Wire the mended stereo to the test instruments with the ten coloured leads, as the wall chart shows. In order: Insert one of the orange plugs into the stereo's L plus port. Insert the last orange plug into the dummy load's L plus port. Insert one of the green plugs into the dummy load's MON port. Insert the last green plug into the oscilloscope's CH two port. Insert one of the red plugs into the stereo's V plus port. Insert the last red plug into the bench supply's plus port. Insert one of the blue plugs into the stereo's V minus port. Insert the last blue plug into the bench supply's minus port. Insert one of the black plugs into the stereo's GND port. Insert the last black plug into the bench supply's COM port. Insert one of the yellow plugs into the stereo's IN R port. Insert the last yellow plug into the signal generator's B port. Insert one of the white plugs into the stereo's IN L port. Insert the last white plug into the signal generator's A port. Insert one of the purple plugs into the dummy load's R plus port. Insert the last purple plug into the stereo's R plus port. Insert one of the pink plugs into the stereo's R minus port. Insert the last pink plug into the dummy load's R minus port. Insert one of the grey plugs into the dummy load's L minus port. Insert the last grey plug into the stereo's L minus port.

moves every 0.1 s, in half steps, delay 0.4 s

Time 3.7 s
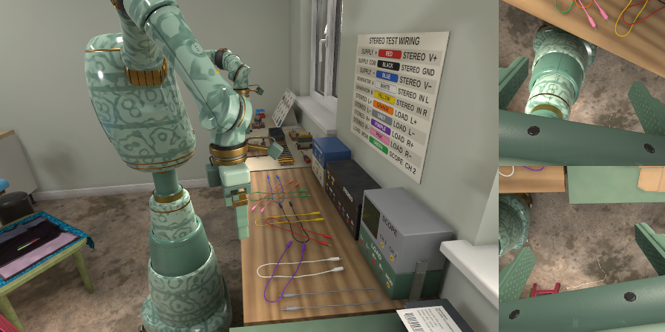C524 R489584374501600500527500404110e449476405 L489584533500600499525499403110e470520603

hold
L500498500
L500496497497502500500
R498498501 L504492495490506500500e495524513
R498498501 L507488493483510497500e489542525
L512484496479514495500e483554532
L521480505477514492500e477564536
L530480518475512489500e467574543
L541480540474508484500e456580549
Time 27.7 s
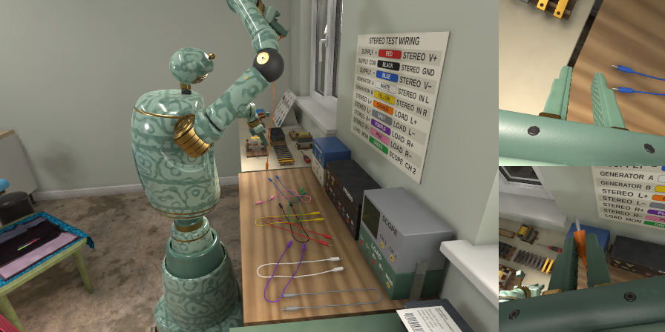C524 R533499547572554544552500415010e513520474 L516635626540591511525500403022e432598656

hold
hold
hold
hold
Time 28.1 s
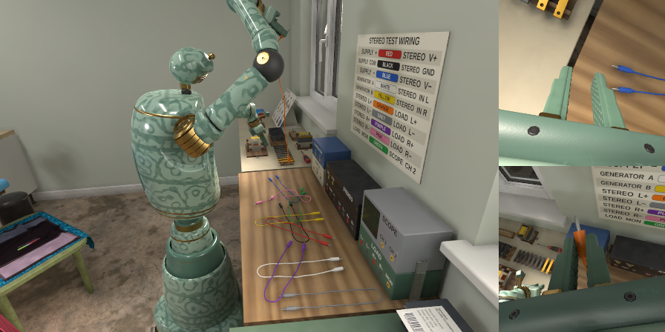C524 R533499547572554544552500415010e513520474 L516635626540591511525500403022e432598656

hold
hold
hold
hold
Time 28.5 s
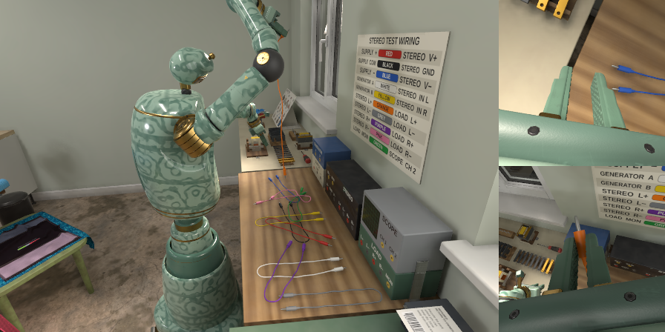C524 R533499547572554544552500415010e513520474 L516635626540591511525500403022e432598656

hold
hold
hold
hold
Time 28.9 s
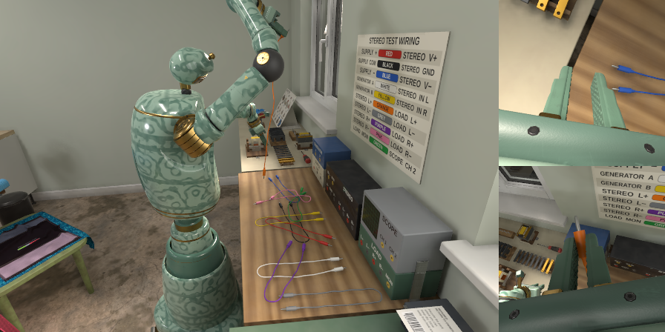C524 R533499547572554544552500415010e513520474 L516635626540591511525500403022e432598656

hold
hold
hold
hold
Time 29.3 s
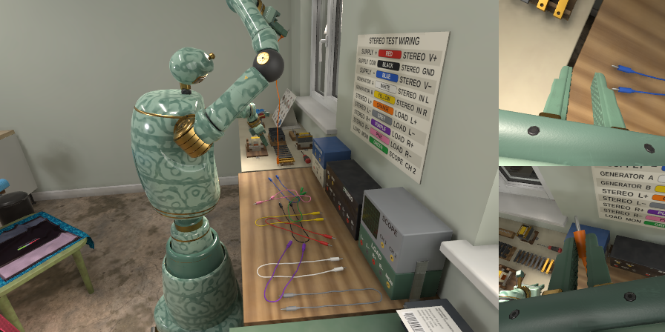C524 R533499547572554544552500415010e513520474 L516635626540591511525500403022e432598656

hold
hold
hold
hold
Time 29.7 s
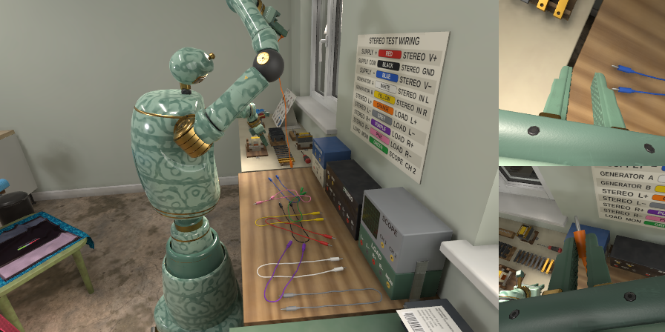C524 R533499547572554544552500415010e513520474 L516635626540591511525500403022e432598656

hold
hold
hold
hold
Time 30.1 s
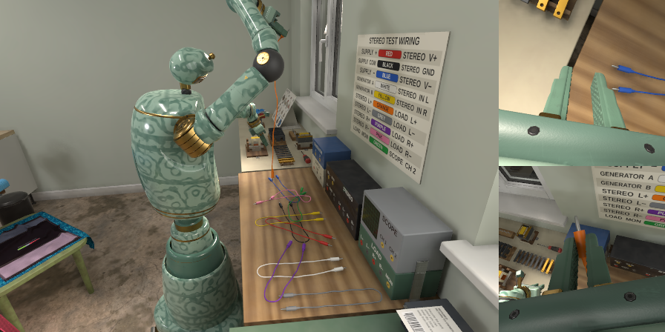C524 R533499547572554544552500415010e513520474 L516635626540591511525500403022e432598656

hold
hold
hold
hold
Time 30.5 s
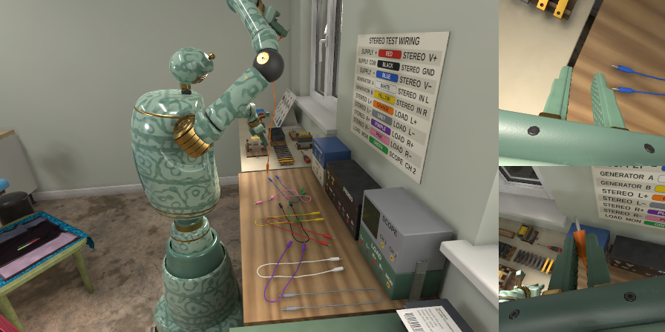C524 R533499547572554544552500415010e513520474 L516635626540591511525500403022e432598656

B501504508
B502513525
B503522542
B504528552
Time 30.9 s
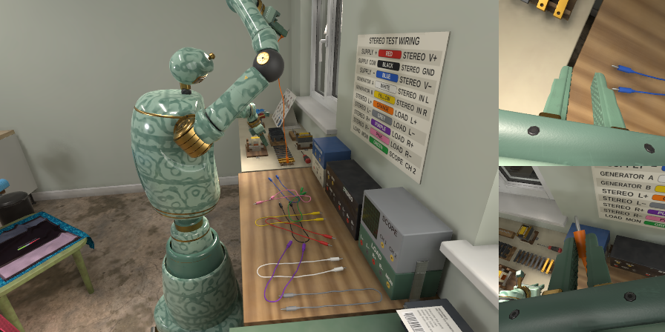C524 R533499547572554544552500415010e513520474 L516635626540591511525500403022e432598656

R496500508 B504528553
B503523544
B502514527
hold
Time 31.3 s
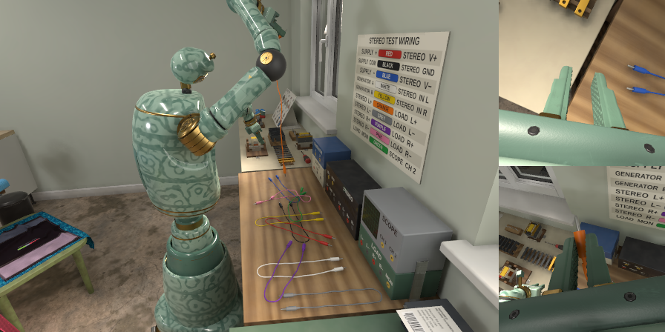C524 R531499559568554549558501419010e516520486 L508635637539591514532501405022e422598662

hold
hold
hold
hold
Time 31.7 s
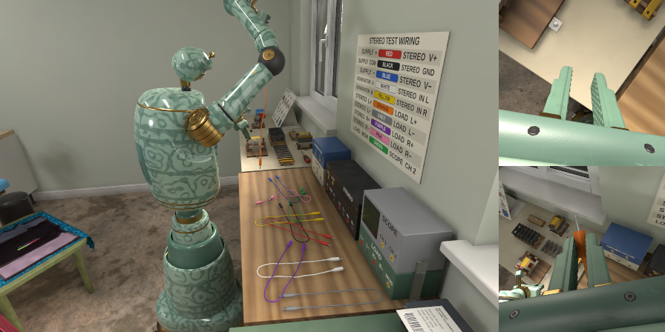C524 R523499585562554557568500427010e518520509 L490635658537591518544500410022e402598671

hold
hold
hold
hold
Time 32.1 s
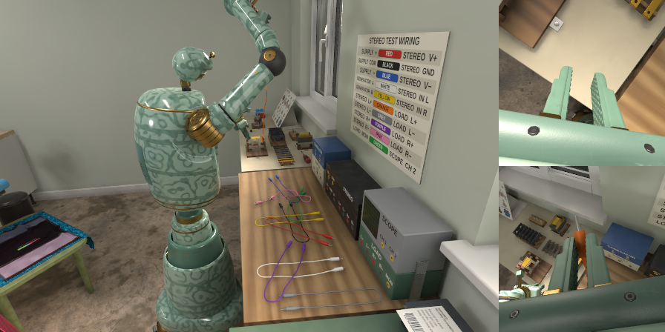C524 R524499583562554557568500427010e519520508 L491635657537591518543500410022e403598671

hold
hold
hold
R514500510502500499500
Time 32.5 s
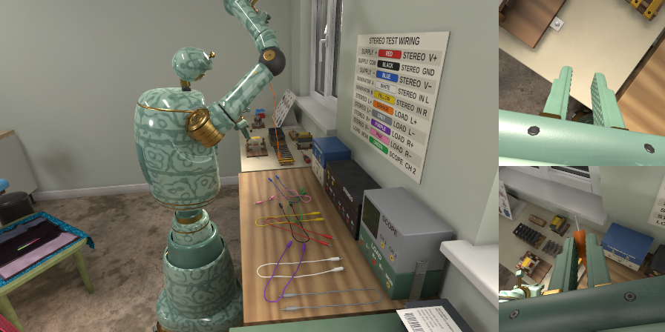C524 R524499583562554557568500427010e518520508 L491635657537591518543500410022e403598671

R530500521504500495500
R541502530505500494500
R545502532507500493500
R548502532507500493500e513538535
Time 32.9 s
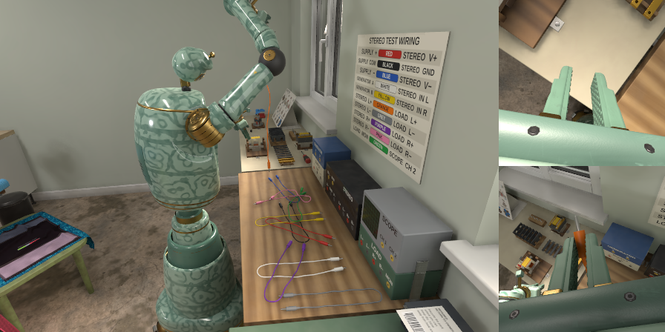C524 R524499583562554557568500427010e518520508 L491635657537591518543500410022e403598671

R548504532507500493500e511540536
R549518534507500493500
R553532536507500490500
R556544536507500490500
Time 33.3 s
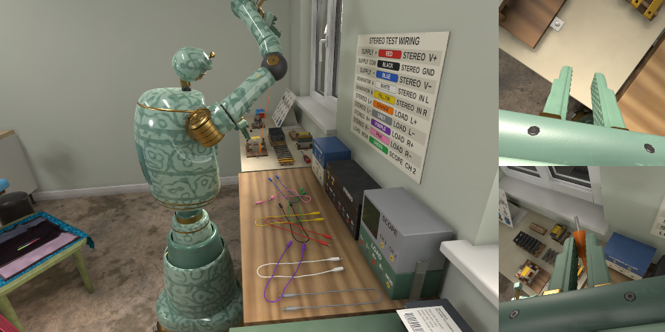C524 R532500589563550559568500427010e521525513 L491635657537591518543500410022e403598671

R554552535507500493500
R547558525503502498500
R542560514500506500500
R532566504497506502500
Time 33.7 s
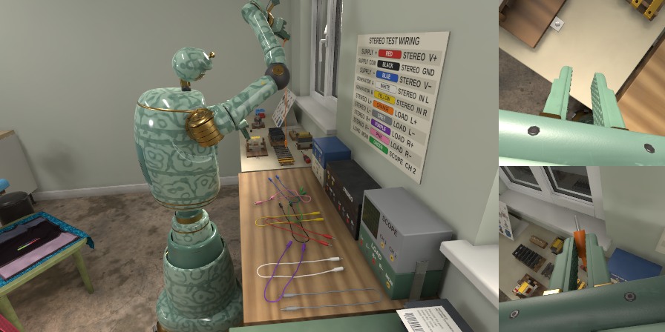C524 R543503597566544561568500427010e524535520 L491635657537591518543500410022e403598671

R525576497495506506500
R517588490494508509500
R510596486493508510500
R501602477489508513500
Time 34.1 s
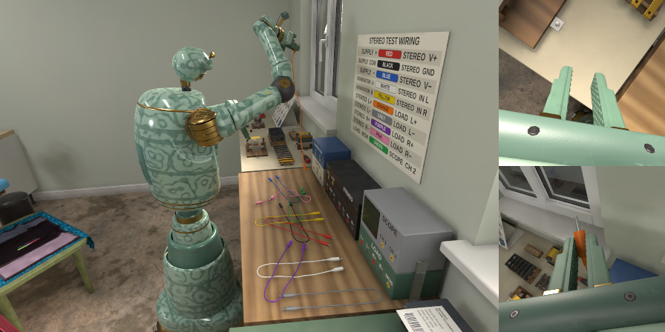C524 R554516602568540561566500425010e528546521 L491635657537591518543500410022e403598671

R493606466486510518500
R486606456484512522500
R478606449482514523500
R476604443483514524500
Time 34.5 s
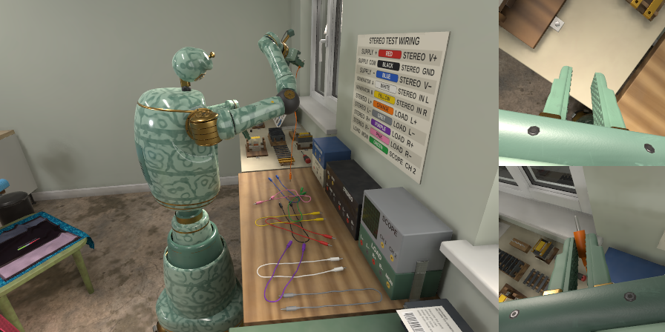C524 R558534601569546556562501422010e532557518 L491635657537591518543500410022e403598671

R477604440484514526500
R480602441486514525500
R483600438485514523500e508524453
R486598436486514522500e506532449
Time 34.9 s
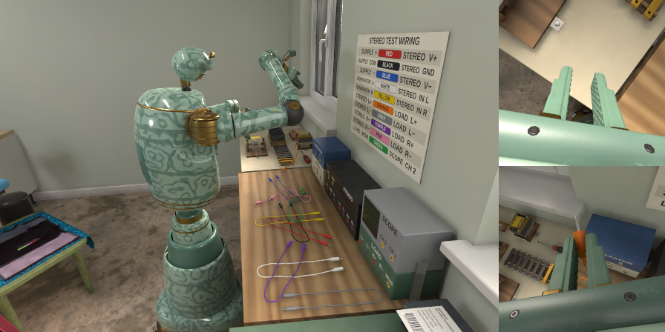C524 R556557592566561544556500417010e535566511 L491635657537591518543500410022e403598671

R489596434490514520500e503536446
R496594432491514519500e500540441
R500592431493514517500e496542439
R502588430495514513500e492546437
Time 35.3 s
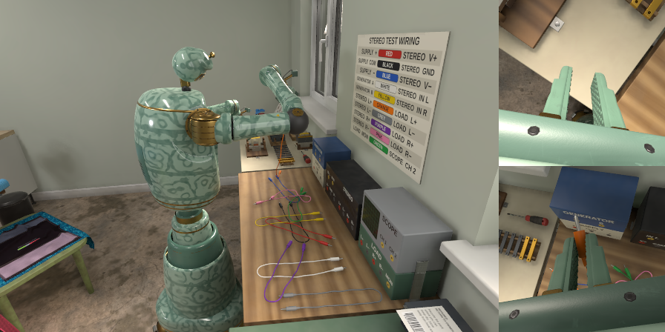C524 R551582578557577529546500411010e538574498 L491635657537591518543500410022e403598671

R505588428494514512500e486550436
R509586427495514511500e479550434
R512584425497514510500e474550430
R514582423497514507500
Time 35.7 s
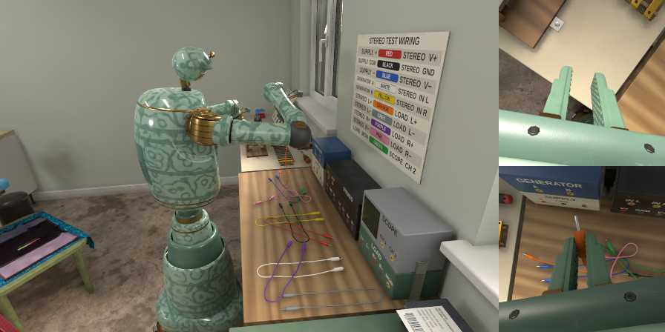C524 R551600566550584521538500407010e537580488 L491635657537591518543500410022e403598671

R519582423498514504500
R523578422500512503500
R526578423500512503500
R529580427500512503500
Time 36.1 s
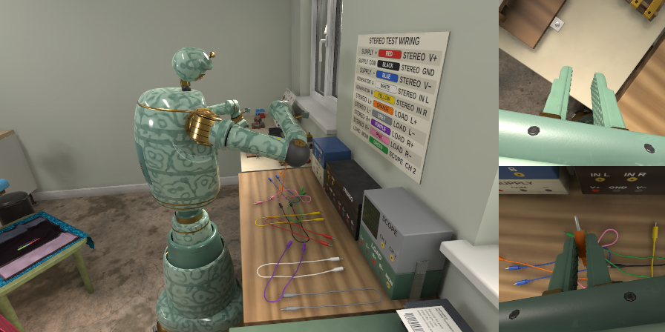C524 R553619550544589513528500404010e533592473 L491635657537591518543500410022e403598671

R534580434500512503500
R536574444498510501500
R535564453500508500500
R525552460500506500500
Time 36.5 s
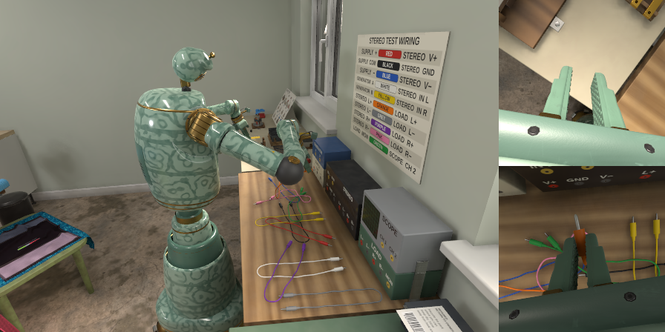C524 R557637533543590508518500402010e525599458 L491635657537591518543500410022e403598671

R518542463501506502500
R514538465501506502500
R518538470500504500500
R524538478500504500500
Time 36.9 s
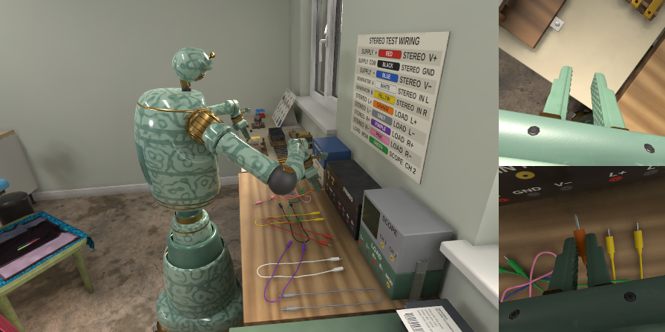C524 R565653521541591504511500401010e519602450 L491635657537591518543500410022e403598671

R527536486
R519522492500502500500
hold
hold
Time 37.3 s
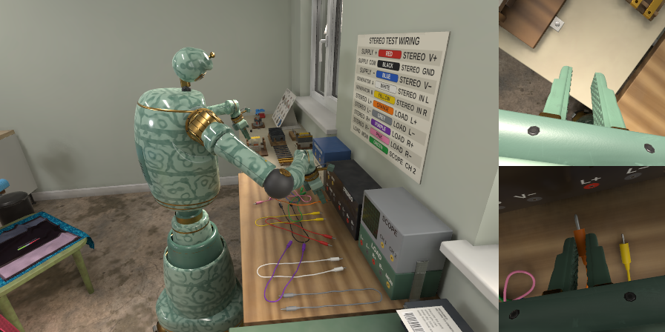C524 R570664513541591503507500400010e516603447 L491635657537591518543500410022e403598671

hold
hold
hold
R506500491
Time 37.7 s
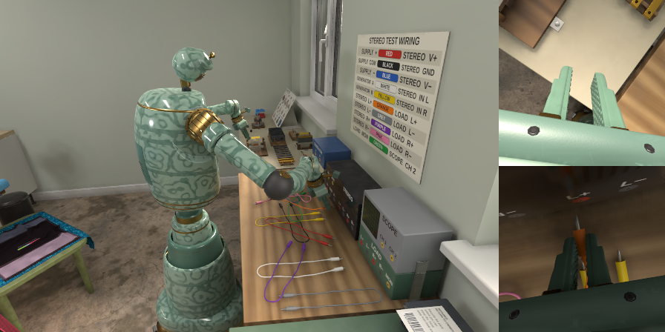C524 R573668511540591502505500400010e516605448 L491635657537591518543500410022e403598671

R513500483499500498500
R517500486
R518500494
R521498502
R527498503
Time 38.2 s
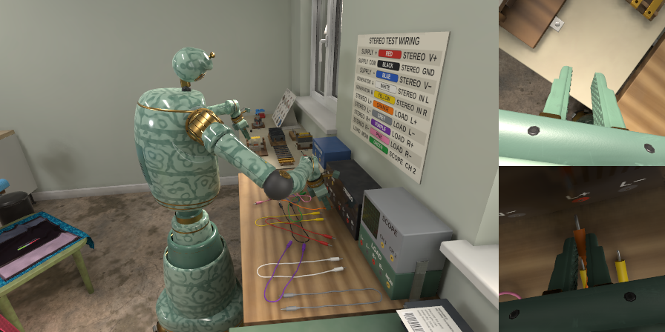C524 R574668511540591502505500400010e516604447 L491635657537591518543500410022e403598671

R536498499
R537500500
R532498499
R530498498
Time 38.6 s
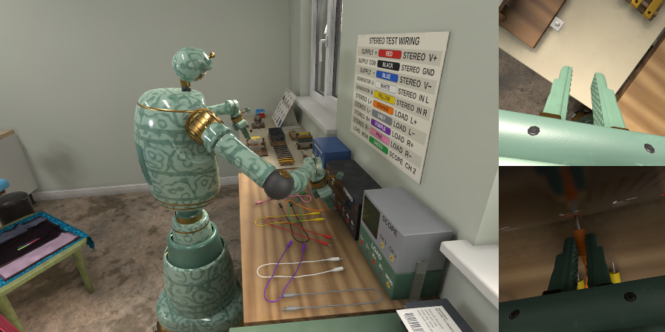C524 R577668509540591502505500400010e516604448 L491635657537591518543500410022e403598671

hold
hold
R510500497
R498500497
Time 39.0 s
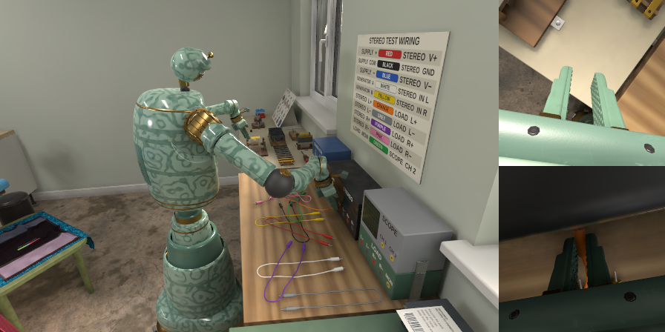C524 R580668510538592502506500400011e518605451 L490635657537591518543500410022e403598671

R496500498
hold
hold
R497500500502500499512
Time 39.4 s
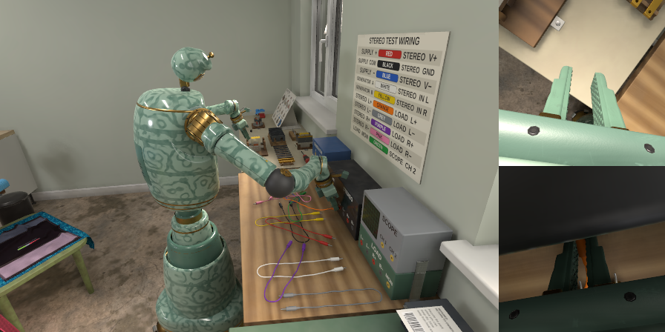C524 R580668510539592502506500400010e518605450 L491635657537591518543500410022e403598671

hold
hold
R499498498
R494490502499496498500
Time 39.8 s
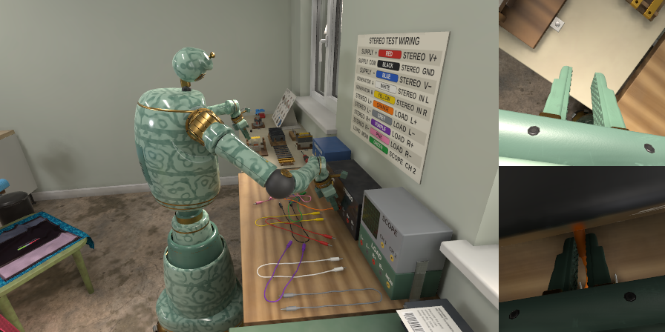C524 R580668510541591502505500400010e517605450 L491635657537591518544500410022e403598671

R482474506500490500500
R470466527500482500500
R462470554500474500500
R459484581498468501500
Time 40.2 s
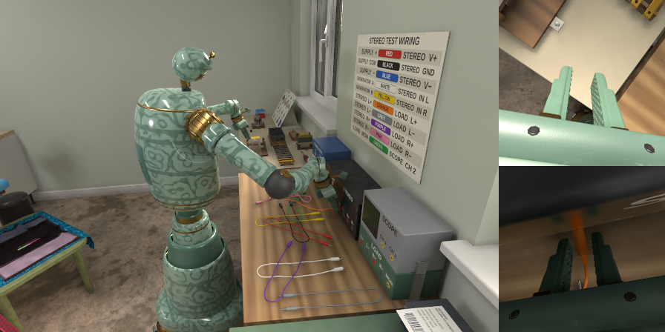C524 R580668509541591503505500400022e517604449 L491635657537591518543500410022e403598671

R461492597500464500500
R463496603500462500500
R461500604501462502500
R461500604501464502500
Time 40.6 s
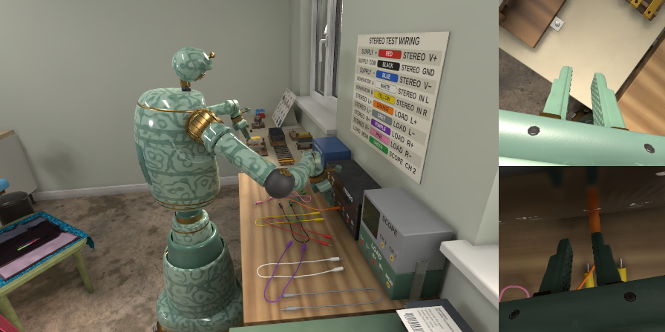C524 R573662517540591509521500402022e518604450 L491635657537591518543500410022e403598671

R461498604500464500500
R461498604500462500500e514512568
R461498604500462500500e514508571
R460498602502464499500
